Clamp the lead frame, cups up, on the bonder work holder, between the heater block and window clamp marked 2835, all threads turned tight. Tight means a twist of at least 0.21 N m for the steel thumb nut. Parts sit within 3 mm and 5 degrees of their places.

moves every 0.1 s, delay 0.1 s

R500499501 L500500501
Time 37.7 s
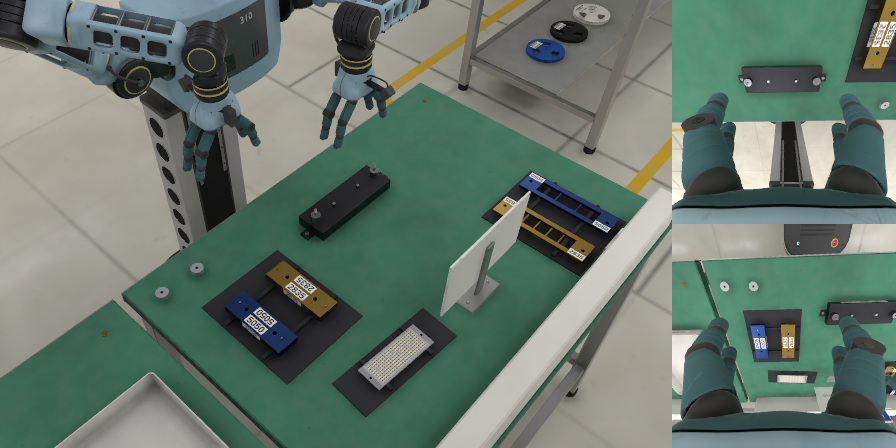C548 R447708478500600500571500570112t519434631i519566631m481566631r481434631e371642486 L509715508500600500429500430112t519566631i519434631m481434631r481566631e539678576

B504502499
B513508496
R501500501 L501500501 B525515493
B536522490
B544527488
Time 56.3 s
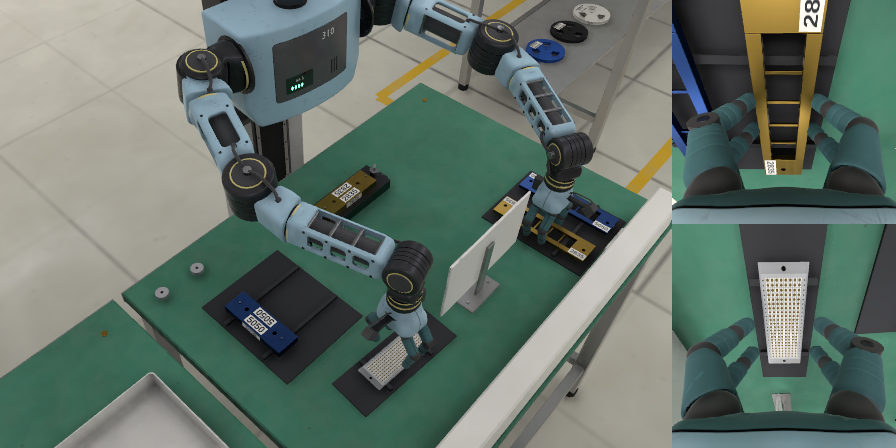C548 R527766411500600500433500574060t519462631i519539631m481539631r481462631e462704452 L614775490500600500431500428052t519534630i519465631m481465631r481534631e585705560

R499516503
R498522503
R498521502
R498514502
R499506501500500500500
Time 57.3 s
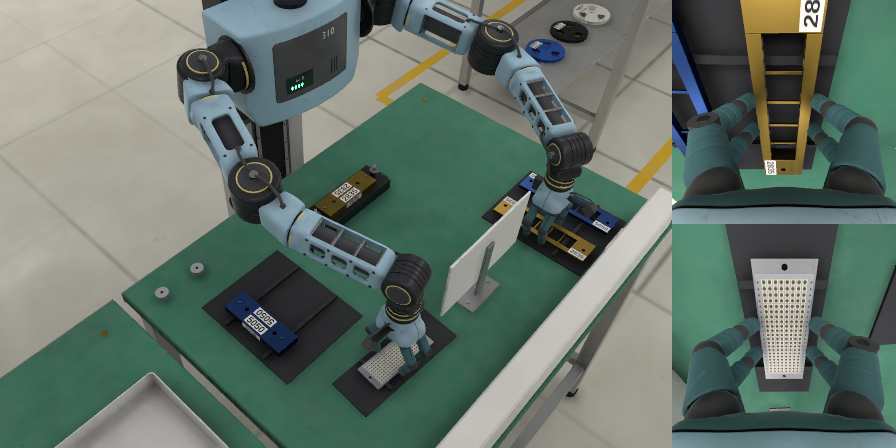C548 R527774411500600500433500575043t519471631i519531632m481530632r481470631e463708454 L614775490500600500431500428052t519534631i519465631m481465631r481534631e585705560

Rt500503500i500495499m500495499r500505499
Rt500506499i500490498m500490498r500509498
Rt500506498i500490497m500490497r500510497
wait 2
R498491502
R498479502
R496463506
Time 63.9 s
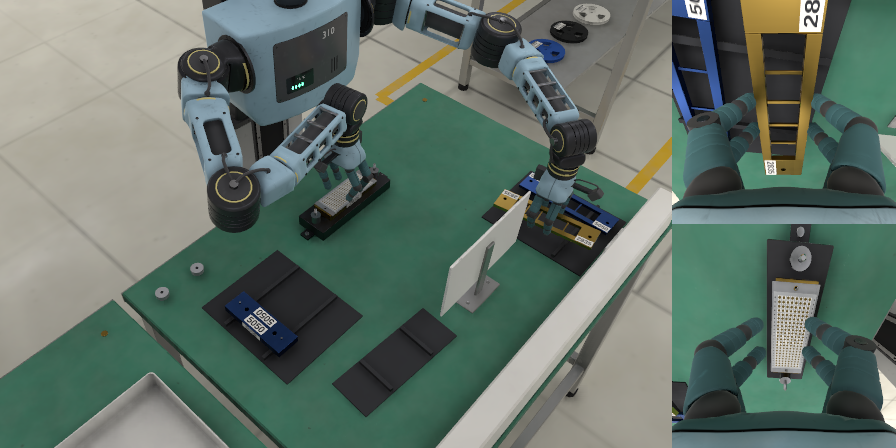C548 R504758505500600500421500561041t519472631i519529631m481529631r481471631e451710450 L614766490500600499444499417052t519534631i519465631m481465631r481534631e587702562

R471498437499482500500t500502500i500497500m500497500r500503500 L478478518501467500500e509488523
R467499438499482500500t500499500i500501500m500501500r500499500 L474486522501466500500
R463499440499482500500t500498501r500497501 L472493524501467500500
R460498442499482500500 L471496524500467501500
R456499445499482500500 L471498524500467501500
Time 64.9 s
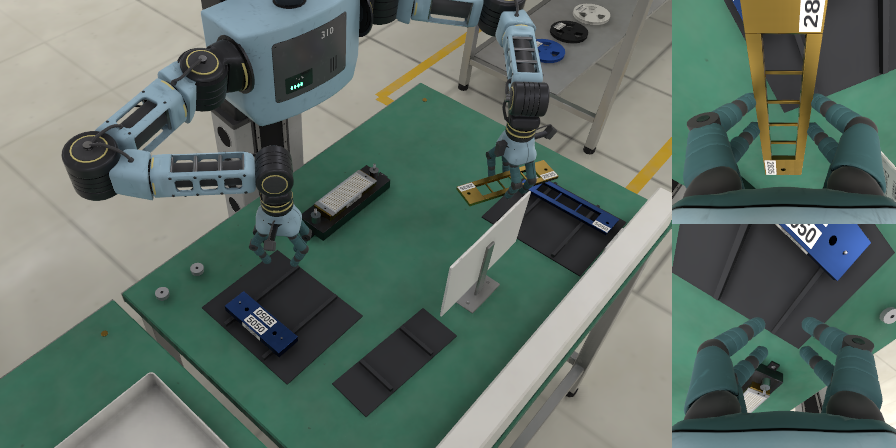C548 R470756456500600501401500511037t519473631i519526631m481526631r481473631e394696460 L593756508501600500540499408052t519534631i519465631m481465631r481534631e594697585

R460499472499488500500 L472499524500467501500
R474499483499492501500 L476500522500471501500
R487499492500496501500 L481500517501478501500
L488500511501486501500
R499500500
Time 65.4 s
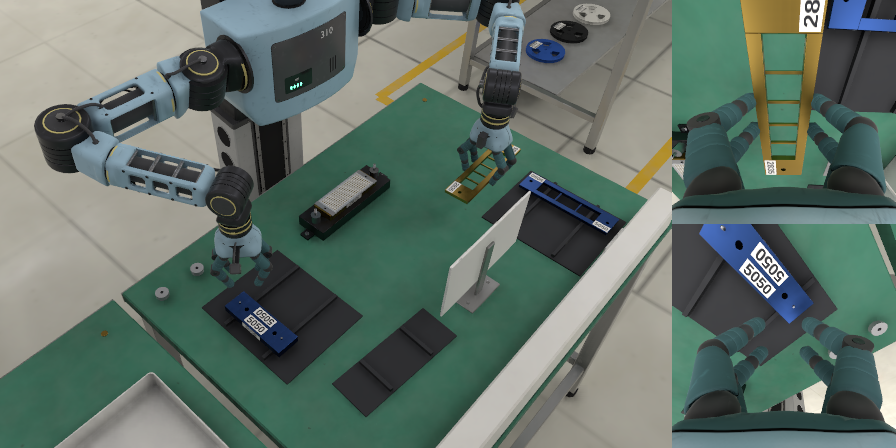C548 R455755444501600500400501495037t519473631i519526631m481526631r481473631e383692470 L582756517501600500576499435052t519534631i519465631m481465631r481534631e594698593

L497499503
hold
L499499501500500500500
hold
hold
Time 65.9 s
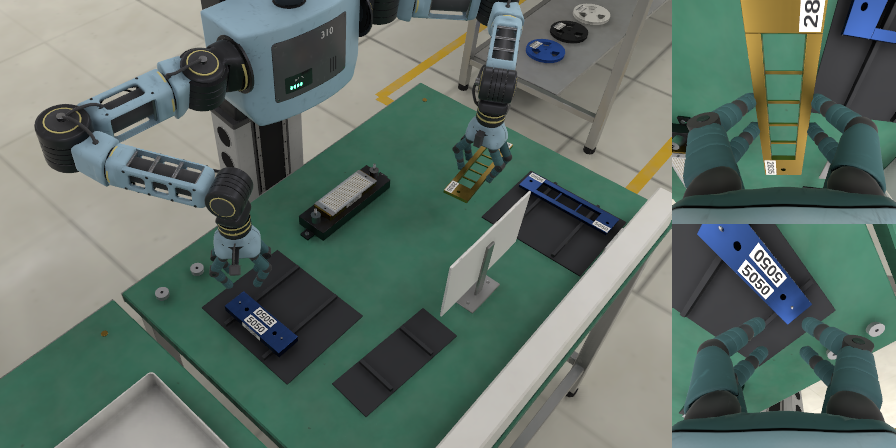C548 R454756444500600501400500494037t519473631i519526631m481526631r481473631e383692470 L581756518500600500580500440052t519534631i519465631m481465631r481534631e594698594

hold
hold
R500499501 L500500501
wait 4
B496494498
B489485494
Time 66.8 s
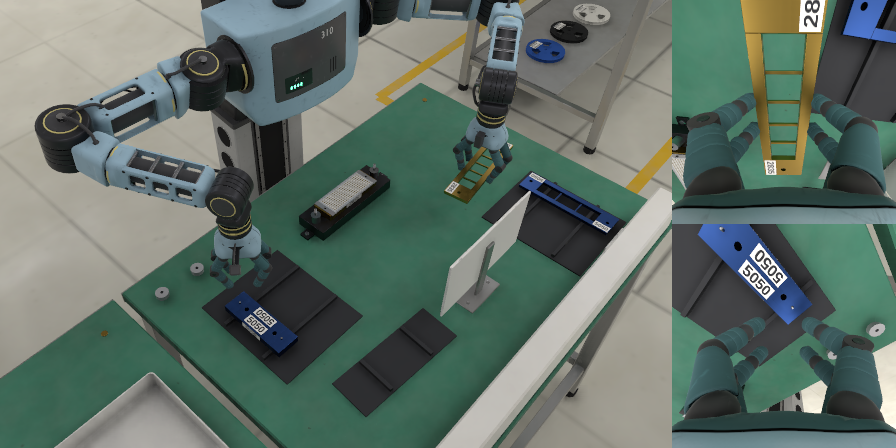C548 R454756444500600501400500494037t519473631i519526631m481526631r481473631e383692470 L581756518500600500580500440052t519534631i519465631m481465631r481534631e594698594

R497500501 B480474490
B473465486
L494496500 B468457483
B465452481
B462450480
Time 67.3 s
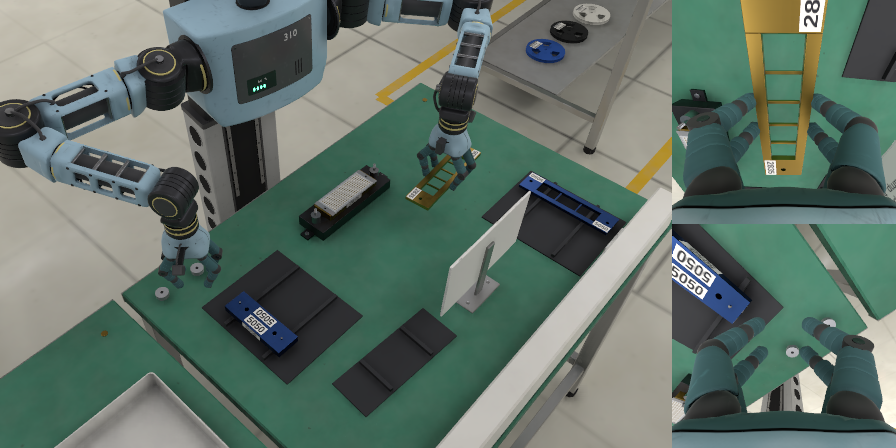C548 R422756444500600500400500500037t519473631i519526631m481526631r481473631e352691474 L553756511500600500577500436052t519534631i519465631m481465631r481534631e570698586

B462451480
B464453481
B469458483
B474465486
B481474490
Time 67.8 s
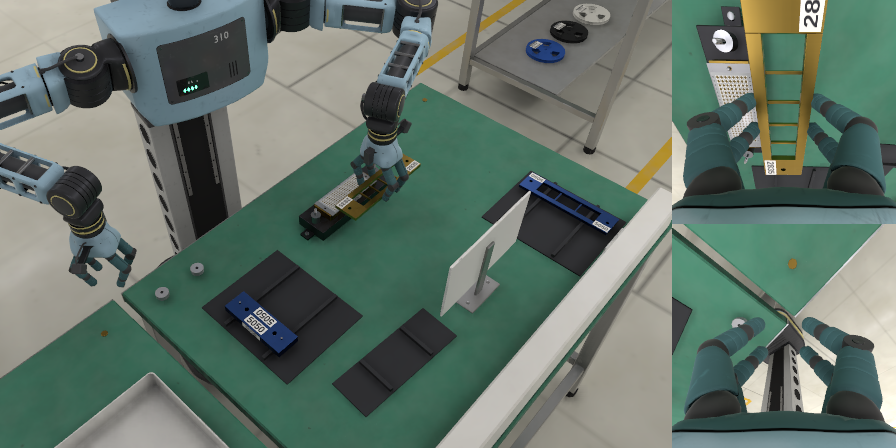C548 R387756446501600501400501506037t519473631i519526631m481526631r481473631e322692479 L521756505501600500572500431052t519534631i519465631m481465631r481534631e546698579

B488484494
hold
hold
hold
hold
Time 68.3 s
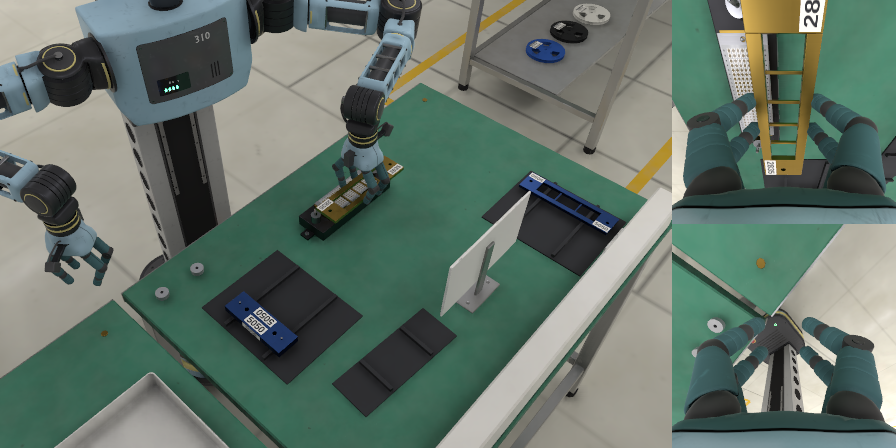C548 R379756447500600500400500508037t519473631i519526631m481526631r481473631e311692482 L514757504500600500571500430052t519534631i519465631m481465631r481534631e536698577

hold
hold
hold
hold
L495500507
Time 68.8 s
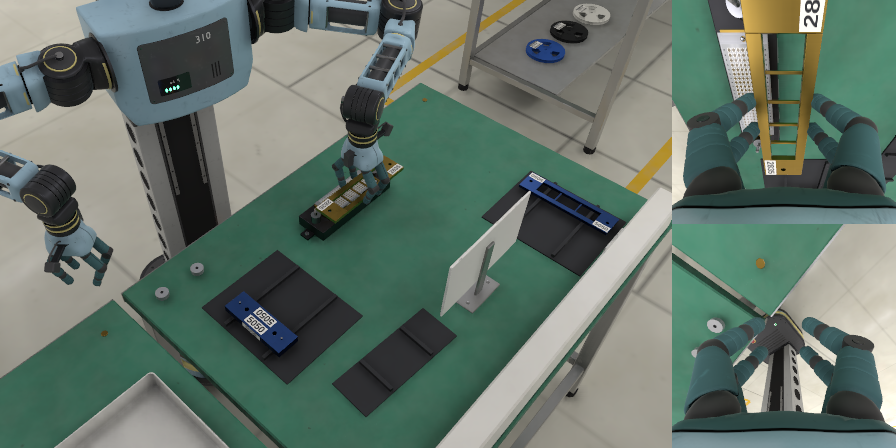C548 R379756447500600501400500508037t519473631i519526631m481526631r481473631e311692482 L514756504500600500571500430052t519534631i519465631m481465631r481534631e537698577

L488501514
L480503522499500500500
L477506525499499500500
L481508520
L488509512
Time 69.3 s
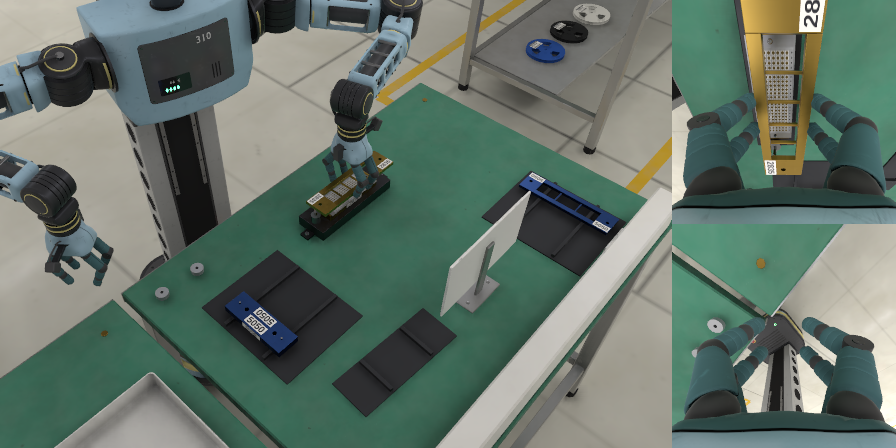C548 R379756447500600501400500508037t519473631i519526631m481526631r481473631e311692482 L507758511501600499572499430052t519534631i519465631m481465631r481534631e537699582

L495507506
hold
L500501501
hold
hold
hold
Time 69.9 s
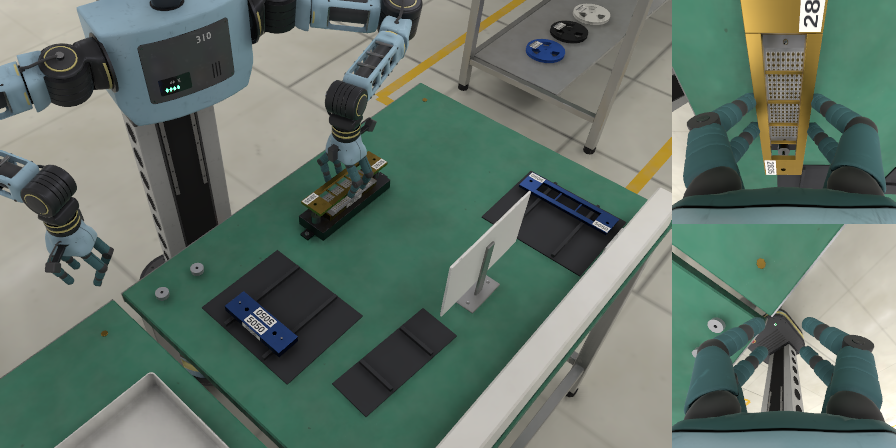C548 R379756447500600501400500508037t519473631i519526631m481526631r481473631e311692482 L506761513500600500572499431052t519534631i519465631m481465631r481534631e537699583

L500501501
L501503501
L501505501500501501500
L500506501
L499508501
L499509501500500500500
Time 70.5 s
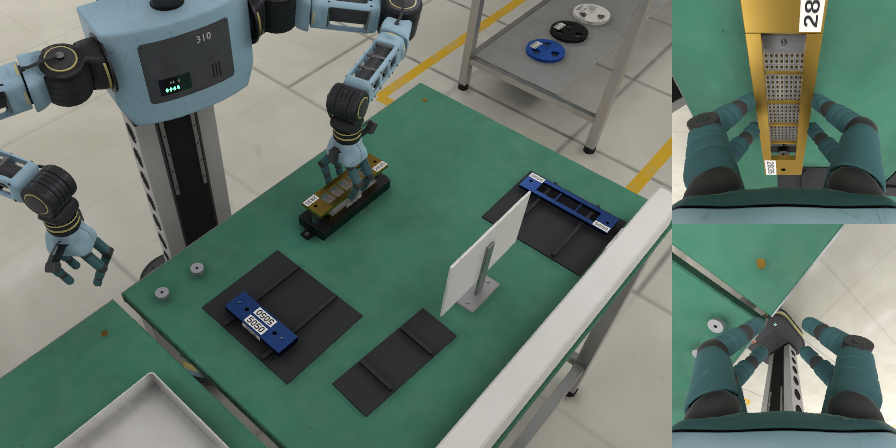C548 R379756447500600501400500508037t519473631i519526631m481526631r481473631e311692482 L506763513499600500571500430052t519534631i519465631m481465631r481534631e537700583

L500510501
L500510501
L500507501
hold
hold
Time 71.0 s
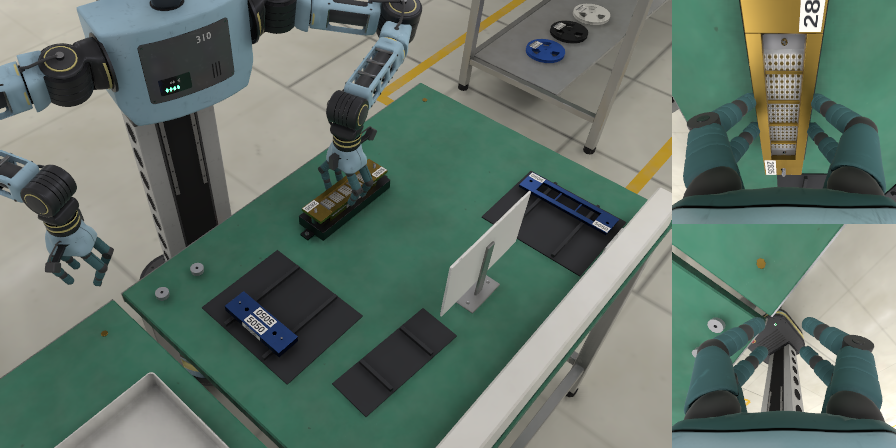C548 R379756447500600501400500508037t519473631i519526631m481526631r481473631e311692482 L506767512499600500571500430052t519534631i519465631m481465631r481534631e536701582

Lt500489498i500519496m500519496r500482496
Lt500496499i500507499m500506499r500494499
Lt500501500i500499500m500499500r500501500
Lt500503500i500497500m500497500r500503500
Lt500505500i500495500m500495500r500505500
Lt500507500i500494500m500494500r500507500
Lt500505500i500496500m500496500r500505500
L500500501t500502500
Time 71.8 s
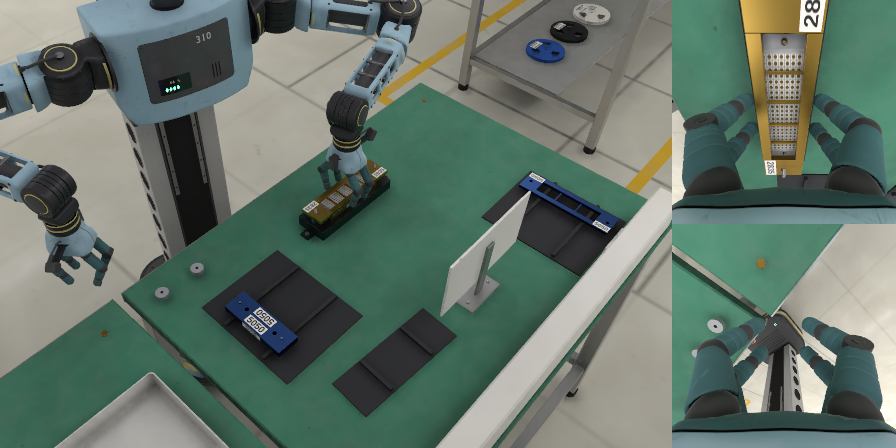C548 R379756447500600501400500508037t519473631i519526631m481526631r481473631e311692482 L506767513500600500571500430063t519540631i519460631m481460631r481539631e536702582

L500498501
L499490501
L496480499t500494500i500506500m500506500r500494500
L484474491500501500500t500488500i500512500m500512500r500488500
L469473481500502500500t500488500i500512500m500512500r500488500
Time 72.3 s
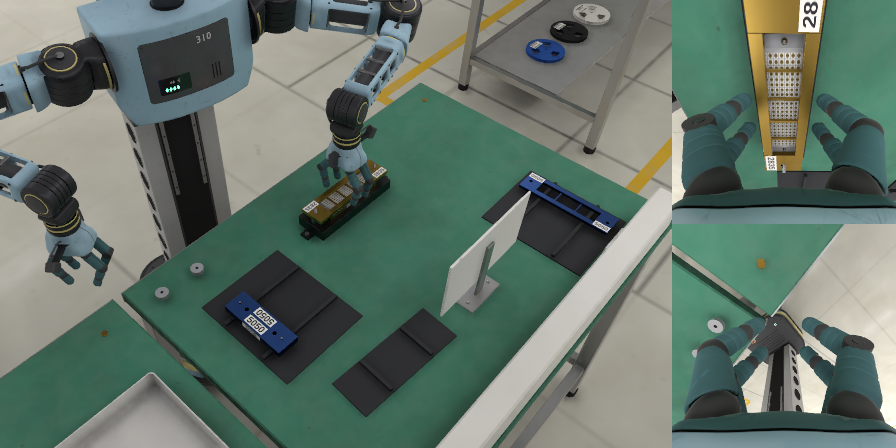C548 R379756447500600501400500508037t519473631i519526631m481526631r481473631e311692482 L505764512499600500571500430065t519540631i519459631m481460631r481541631e537701582

L454481472500503500500t500498500i500502500m500502500r500497500e495497449
L446490466500503500500t500493499i500511498m500511498r500489498e489499438
L442497464500503500500t500498500i500503500m500503500r500497500
L440499464500503500500t500492499i500512498m500512498r500488498
L440500465499503500500t500500501i500500501m500500501r500500501
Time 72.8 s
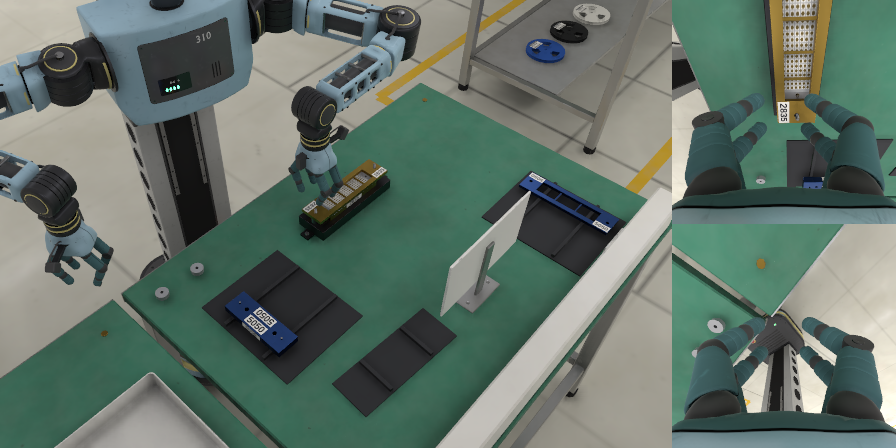C548 R379756447500600501400500508037t519473631i519526631m481526631r481473631e311691482 L484757499500600500569500427038t519528631i519473631m481473631r481527630e531700556

L440500465499504500500t500500501
L440500464499504501500
L440499464499504501500i500498500m500498500
L440499464499503501500
L440500464499503500500
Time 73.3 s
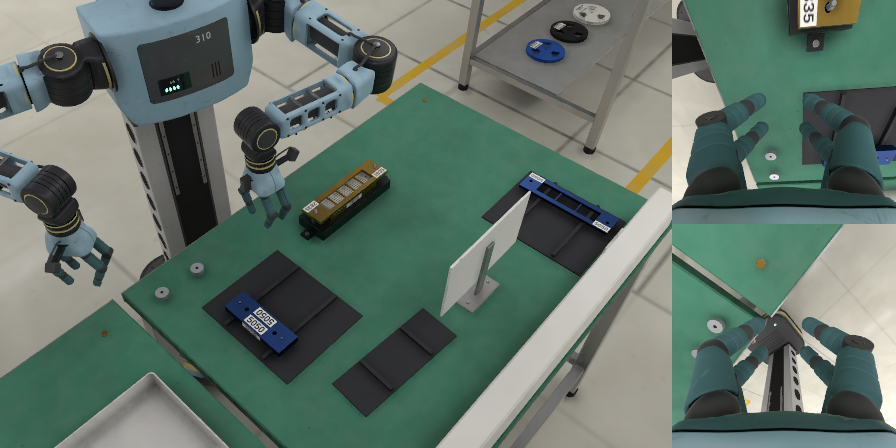C548 R378756447500600501400500508037t519473631i519526631m481526631r481473631e311691482 L461757485500600501565500424037t519527631i519473631m481474631r481526631e518702536

L440500464499503500500
L440500464498503500500
L441501465498503501500
L445504467498503501500
L459516475
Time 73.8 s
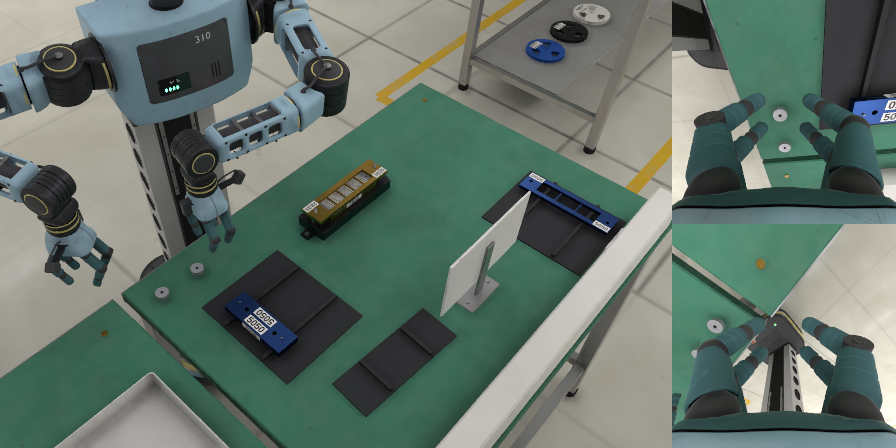C548 R378756447500600501400500508037t519473631i519526631m481526631r481473631e311691482 L432757468501600501561500421038t519527631i519473631m481473631r481527631e487701517

L475527484
L489530493
L497524498
L500515500
L501508501
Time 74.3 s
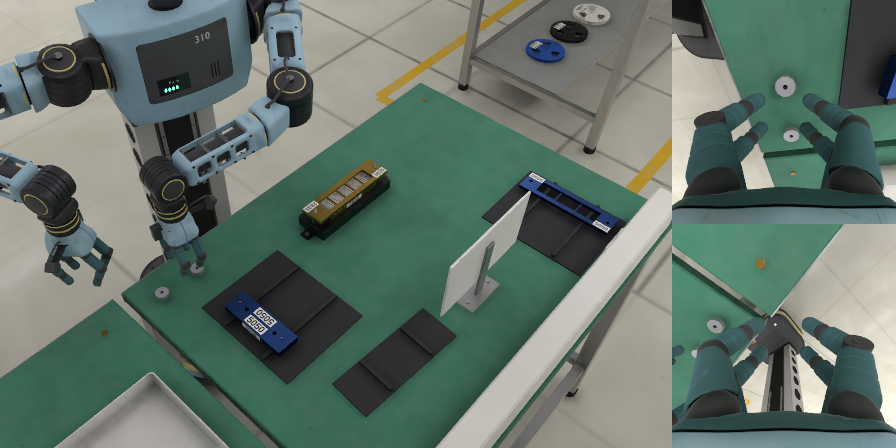C548 R379756447500600501400500508037t519473631i519526631m481526631r481473631e311691482 L422767463500600500560500420038t519527631i519473631m481473631r481527631e477706516

hold
hold
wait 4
L501499502
hold
hold
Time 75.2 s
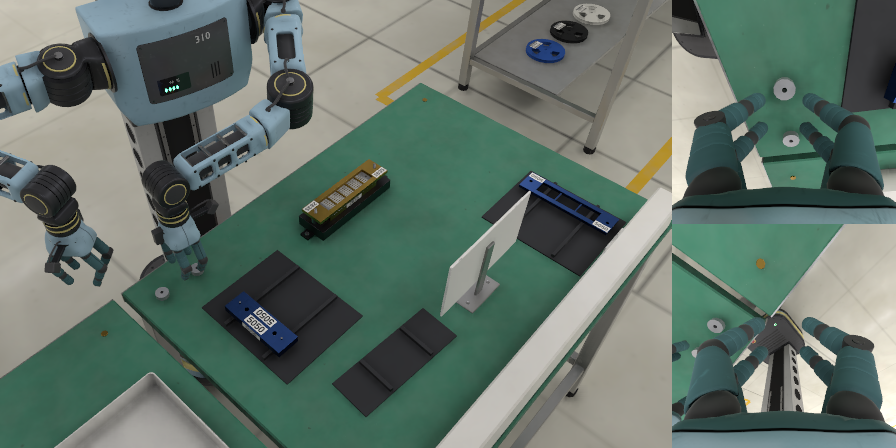C548 R378756447500600501400500508037t519473631i519526631m481526631r481473631e311691482 L423768463500600500560500420038t519527631i519473631m481473631r481527631e478706516

hold
L501508502500501500500
L501516502
L501522502
L500521501
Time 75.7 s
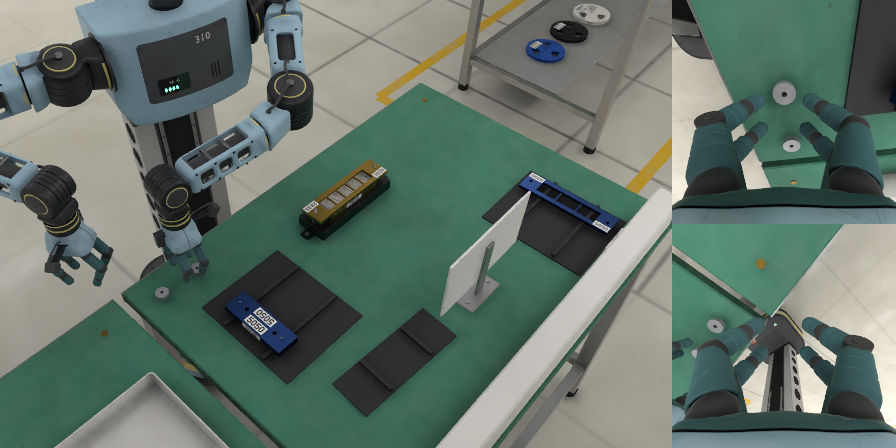C548 R379756447500600501400500508037t519473631i519526631m481526631r481473631e311691482 L423773463500600500559500419038t519527631i519473631m481473631r481527631e477708516

L500514501500500500500
hold
hold
Lt500493500i500506500m500506500r500494500
Lt500487500i500512500m500512500r500488500
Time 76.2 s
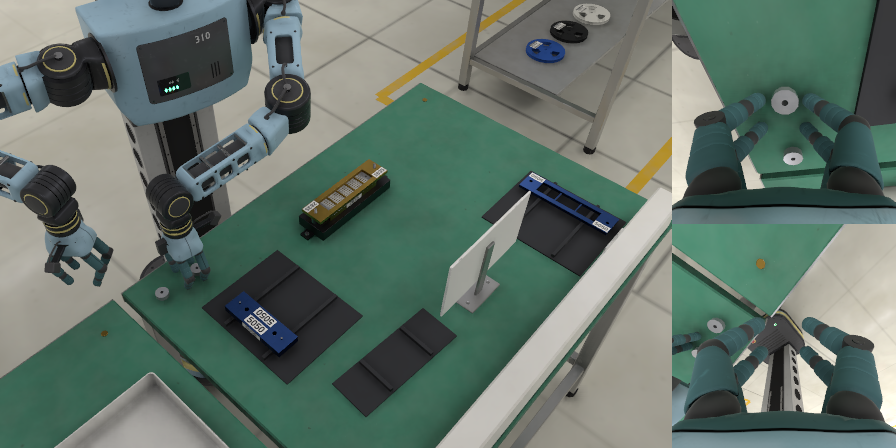C548 R378756447500600501400500508037t519473631i519526631m481526631r481473631e311691482 L423777463500600500559500419035t519525632i519474631m481474631r481526631e476710517

Li500512500m500512500r500488500
Lt500496499i500505499m500505499r500494499
Lt500494497i500509496m500507497r500493497
Li500510496m500506497r500494497
Lt500492497i500513496m500507497r500493497
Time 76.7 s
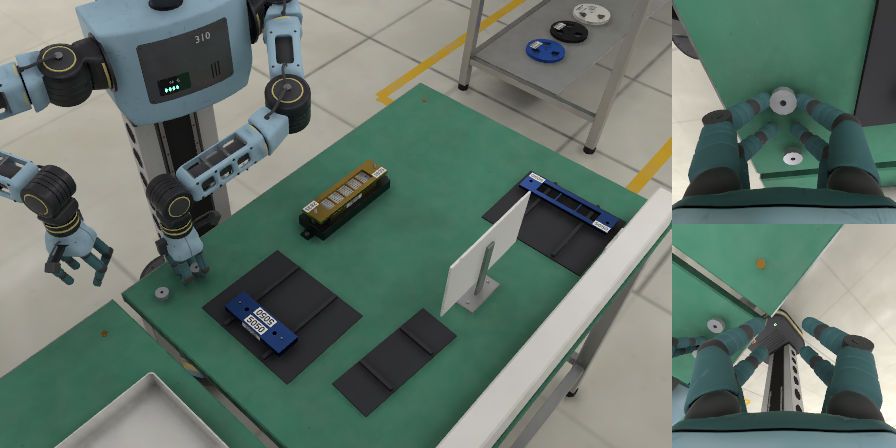C548 R378756447500600501400500508037t519473631i519526631m481526631r481473631e311691482 L423777463500600500559500419022t519518631i519480631m481487629r481512629e476710517

Lm500505499
hold
Lm500501500
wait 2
L501490501
L501479501500498500500
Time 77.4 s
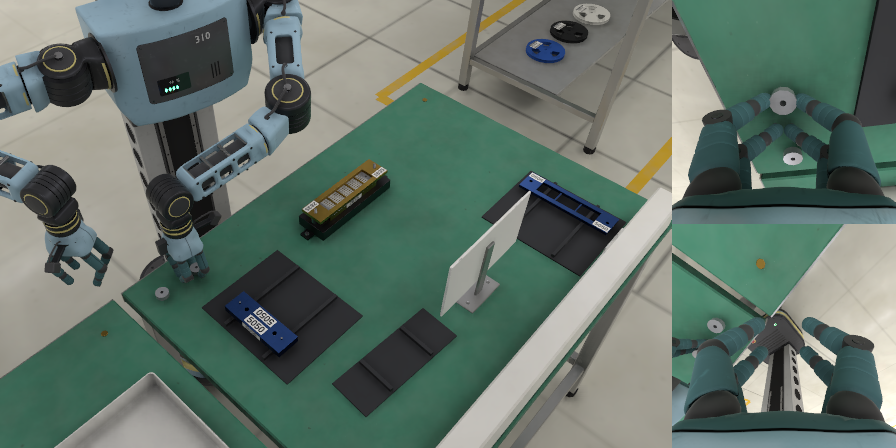C548 R378756447500600501400500508037t519473631i519526631m481526631r481473631e311691482 L423776463500600500559500419021t519518631i519480631m481492628r481508628e476710517

L502464502500493500500
R501499502 L505455505500487500500
R508499504 L516454512500483500500
R517500506 L529460520500480500500
R532500510 L543474529500479500500
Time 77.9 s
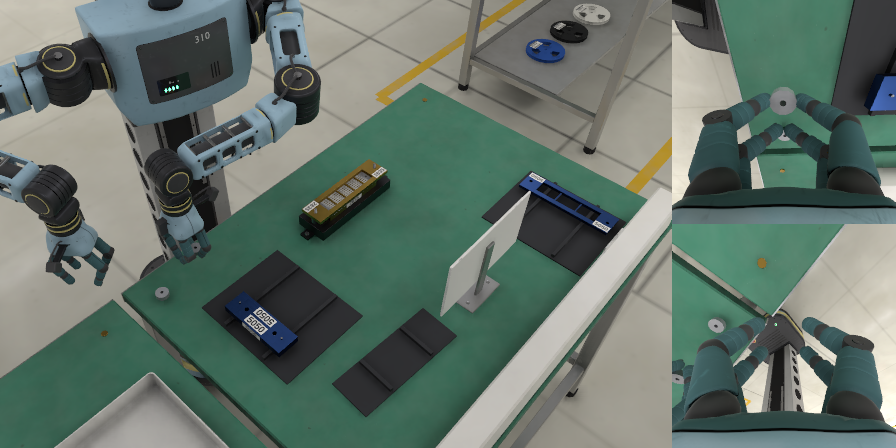C548 R381756447500600501400500508037t519473631i519526631m481526631r481473631e312692480 L427759466500600499573499432021t519518631i519480631m481492628r481508628e485702517

R545500513500499500500 L553487534501478500500
R554500516500498500500 L557495537501478500500
R558502517499498500500 L558499539501477500500
R554507517499498500500 L558500539501477500500
R547514515 L558500540501477499500
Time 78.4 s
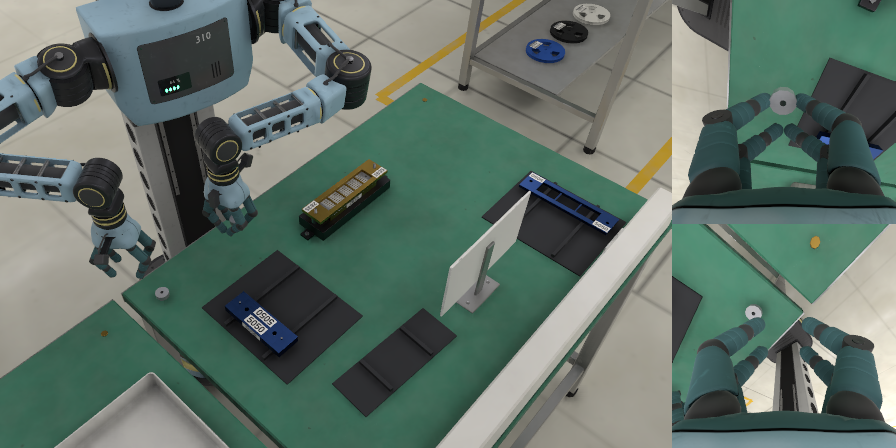C548 R403757453500600500400500505037t519473631i519526631m481526631r481473631e327699465 L451756480500600499591500459021t519518631i519480631m481492628r481508628e511702529

R531522511 L558499539502478499500
R516527506 L558499539502478500500
R504524503 L558500539501477500500
R500517502 L557500539501477500500
R500509501 L558500540501477499500
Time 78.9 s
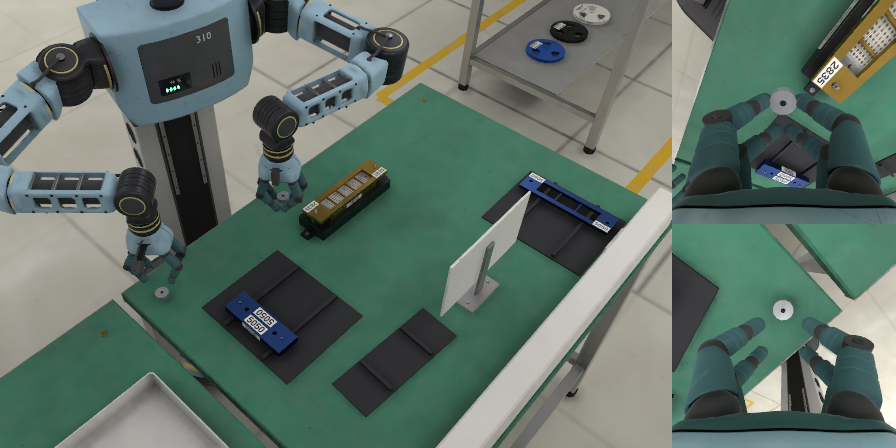C548 R411767455500600500400500505037t519473631i519526631m481526631r481473631e335705461 L476755495500600499600500492021t519518631i519480631m481492628r481508628e529702552

R500505501 L558500539501478499500
L558500539501478500500
L558500539501477500500
L558500539501477500500
L557499538501477499500
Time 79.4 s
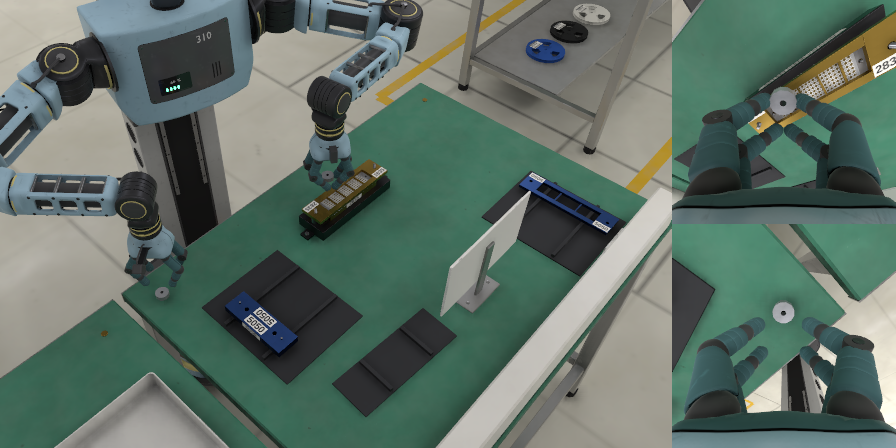C548 R411768455500600500400500505037t519473631i519526631m481526631r481473631e335705461 L499755510500600499598500522021t519518631i519480631m481492628r481508628e536700574

L554499536501479499500
L548500532501481499500
L535500525501486500500
L523500516500491500500
L512499509500495500500
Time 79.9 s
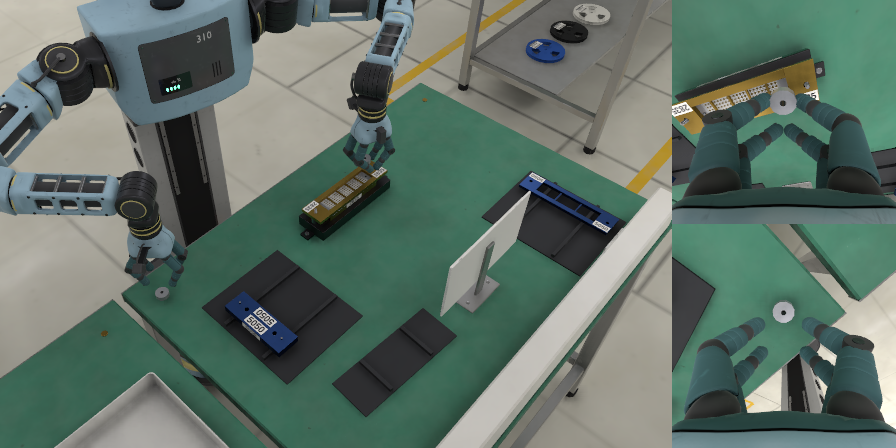C548 R411768455500600500400500505037t519473631i519526631m481526631r481473631e335705461 L520755523500600500588500548021t519518631i519480631m481492628r481508628e535697597

L506499504
L502499502501499499500
hold
L499500501
hold
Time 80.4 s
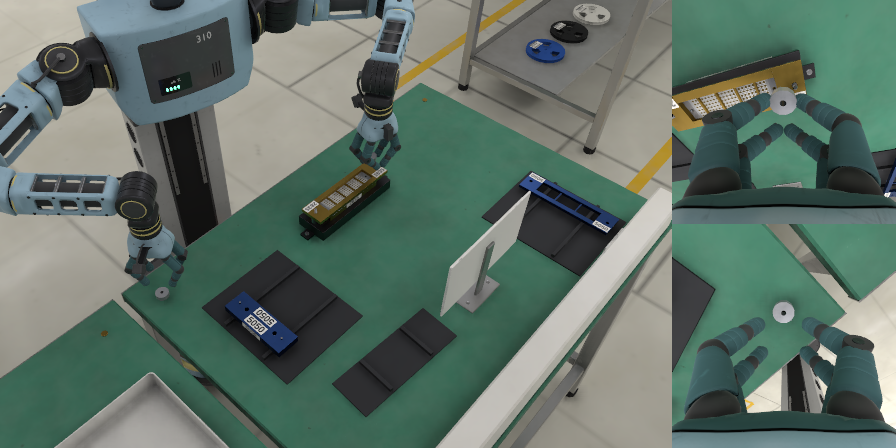C548 R411768455500600500400500505037t519473631i519526631m481526631r481473631e335705461 L523755524500600500586500551021t519518631i519480631m481492628r481508628e535697599

hold
hold
hold
L498499500
hold
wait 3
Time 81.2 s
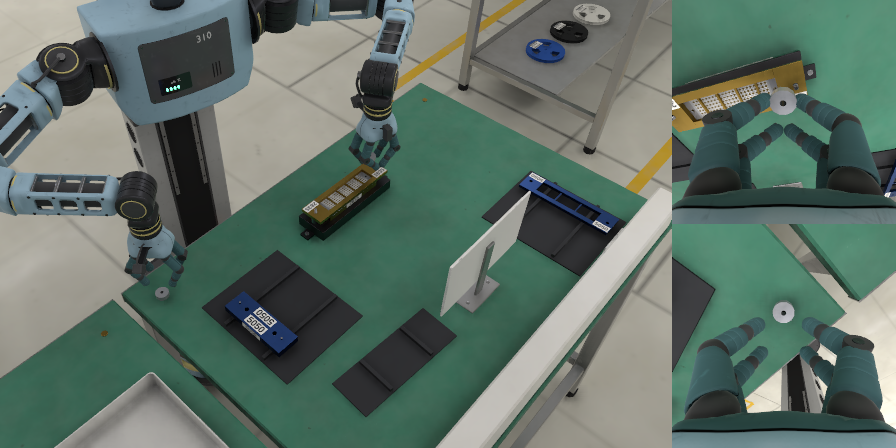C548 R411768455500600500400500505037t519473631i519526631m481526631r481473631e335705461 L522755524500600501586499551021t519518631i519480631m481492628r481508628e535697599

R499509500500499500500
R499517499500498500500
R499523499
R499522500
R499515500
R499507501
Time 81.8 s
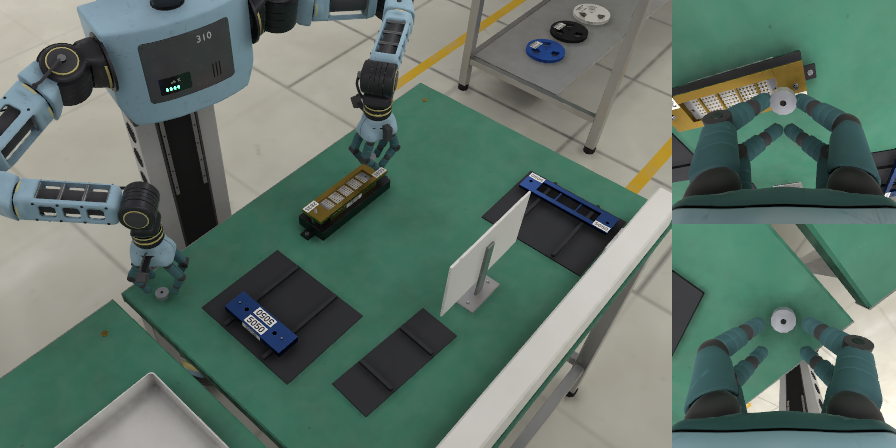C548 R411775455500600500400500503037t519473631i519526631m481526631r481473631e335707461 L522755524500600501586499551021t519518631i519480631m481492628r481508628e535697599

hold
Rt500506500i500495501m500495501r500506500
Rt500512500i500489501m500489501r500512500
Rt500512500i500488500m500488500r500512500
Rt500504499i500495499m500495499r500506499
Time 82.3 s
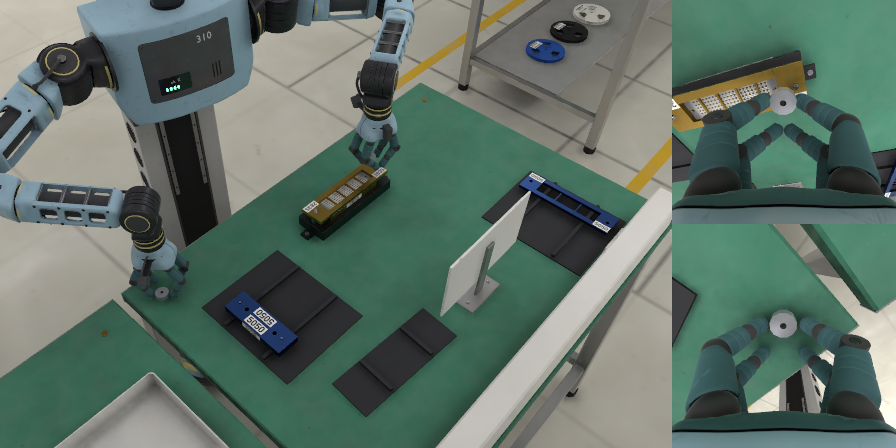C548 R411776455500600500400500503028t519479631i519522631m481522631r481478631e336708461 L522755524500600501586499551021t519518631i519480631m481492628r481508628e535697599

Rt500505497i500490496m500493497r500508497
Rt500506497i500489496m500494497r500507497
Rt500508498i500488496m500492497r500508497 Lt500493498i500513495
Rr500505498
Rm500497499
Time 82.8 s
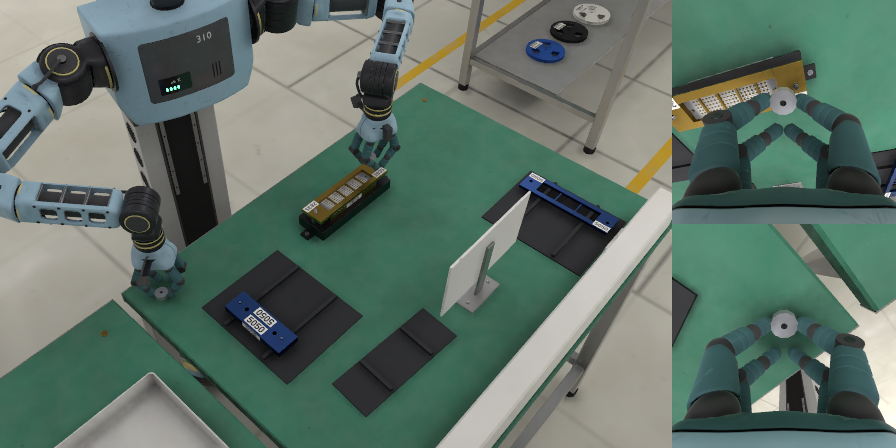C548 R411776455500600500400500503021t519482631i519519631m481511629r481490629e336708461 L522755524500600501586499551021t519518631i519480631m481492628r481508628e535697599

Rr500501500
hold
hold
R500490500500498499500 L501500502500495500500
R500479501500493499500 L502500504499489500500
R501464501500478500500e499486497 L505501507499479500500
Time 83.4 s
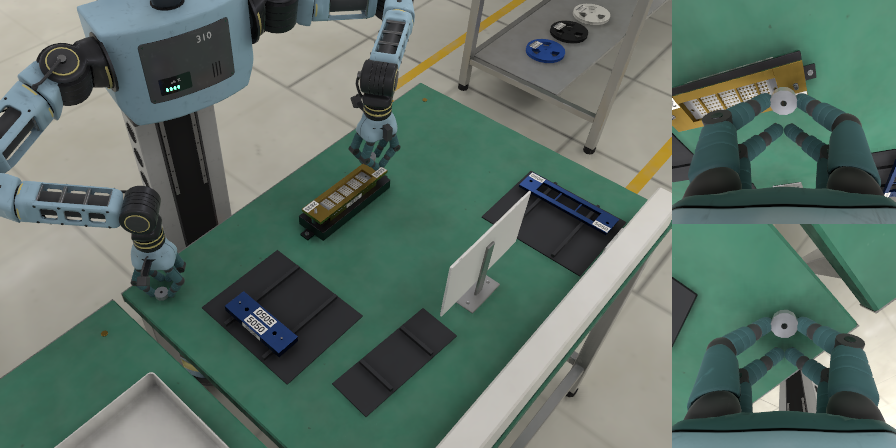C548 R411776455500600500400500503021t519482631i519519631m481508628r481492628e335708461 L522755524500600501585499552021t519518631i519481631m481492628r481508628e535697599

R504455504500462500500e504484495 L506502510499471500500
R517454509500450500500e516489490 L508504511500468500500
R531461516500443500500e532495485 L508506510500470500500
R545476522500441501500e548499480 L507508508500479500500
R552488526500439501500e558503481 L505509507
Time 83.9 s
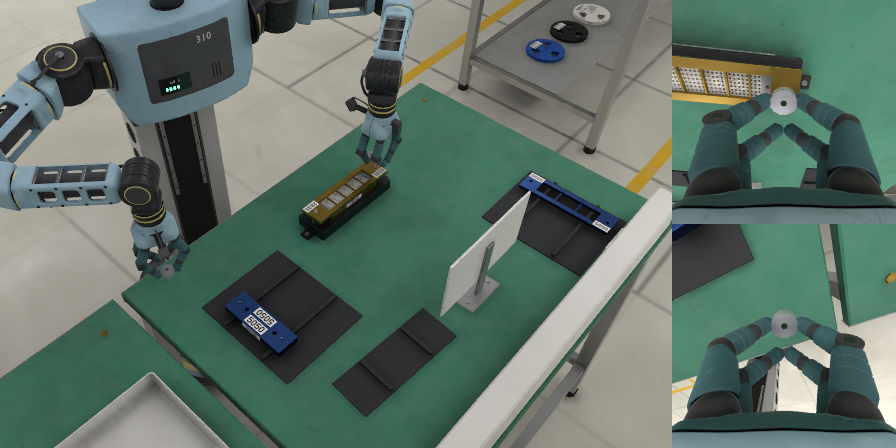C548 R416759457501600500413501450021t519482631i519519631m481508628r481492628e339703458 L525756527500600500559500580021t519518631i519481631m481492628r481508628e534696603

R555496528500439500500 L503507504
R556498529500439500500 L501504502
R556500529500439499500 L499502501
R556500529500439499500
R557500529501439499500
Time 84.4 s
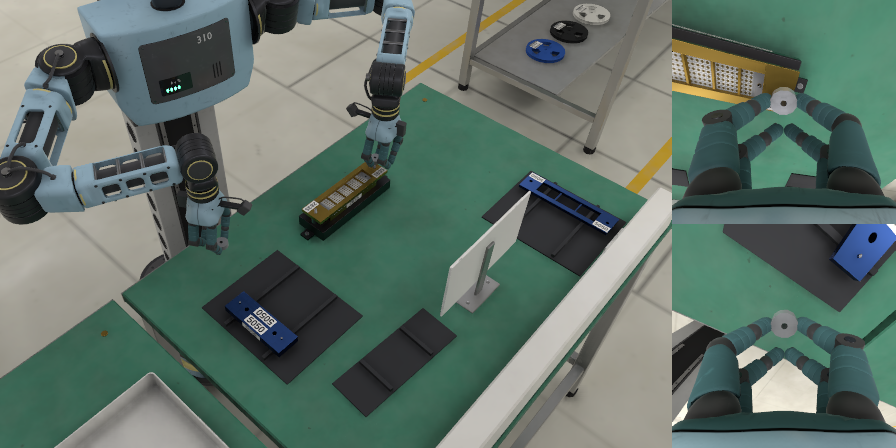C548 R440756468499600500487500401021t519482631i519519631m481508628r481492628e366704451 L527760529500600500552500586021t519518631i519481631m481492628r481508628e533697605

R557500529501439499500
R557499529501439499500
R556499529500439499500
R556500529500439499500
R555500528500440498500
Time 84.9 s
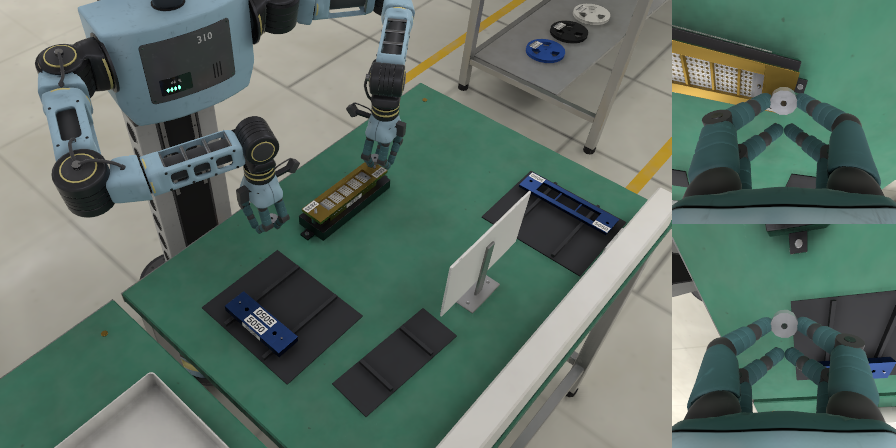C548 R465756480498600501571502430021t519482631i519519631m481508628r481492628e393703456 L527760529500600500552500586021t519518631i519481631m481492628r481508628e533697605

R552501526501443498500
R546503523501450498500
R533507517500466499500
R519509510
R507508504
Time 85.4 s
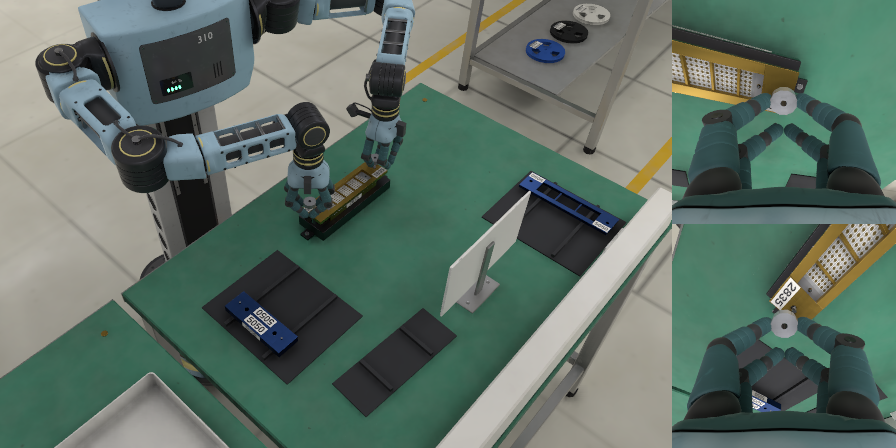C548 R487757490498600500600502501021t519482631i519519631m481508628r481492628e414701468 L527760529500600500552500586021t519518631i519481631m481492628r481508628e533697605

R501505501500499498500
R499502500
hold
hold
hold
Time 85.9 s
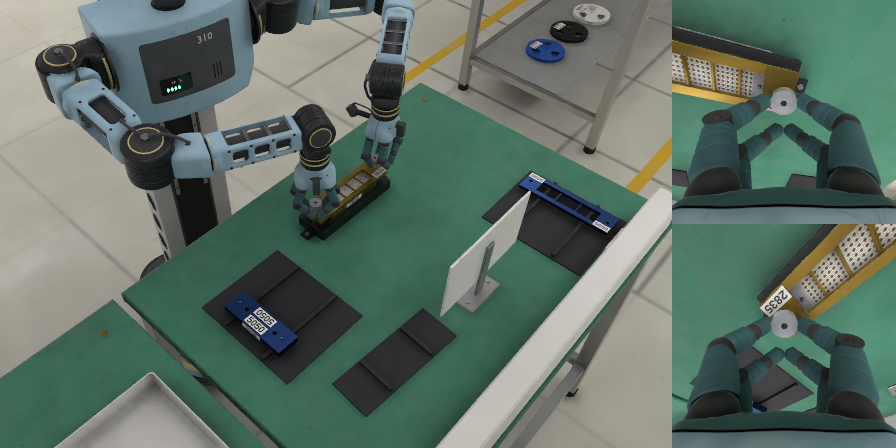C548 R489759491500600500600500506021t519482631i519519631m481508628r481492628e416702470 L527760529500600500552500586021t519518631i519481631m481492628r481508628e533697605

hold
R498500499
R497499499
hold
R498499500
hold
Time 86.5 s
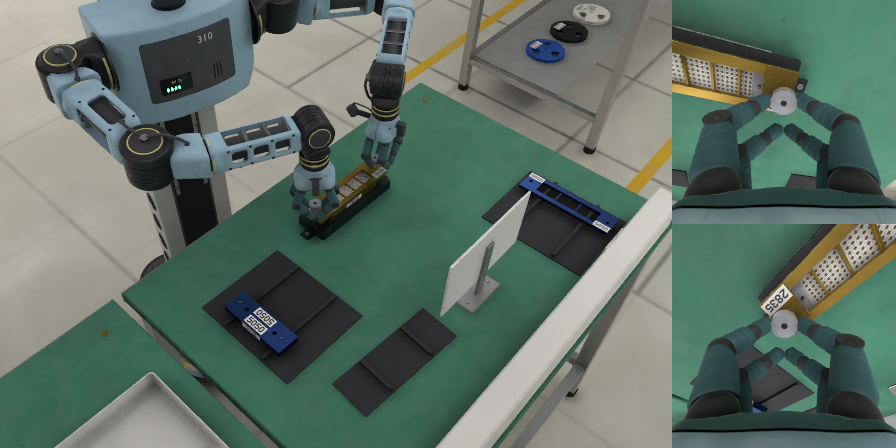C548 R489760490500600500600500506021t519482631i519519631m481508628r481492628e415702469 L527760529500600500552500586021t519518631i519481631m481492628r481508628e533697605

hold
R499501501 L499500499
R499502501 L499502499
R499504501 L499504499
R499505500 L499505499
R499506500 L499505500
R499506500 L499505500
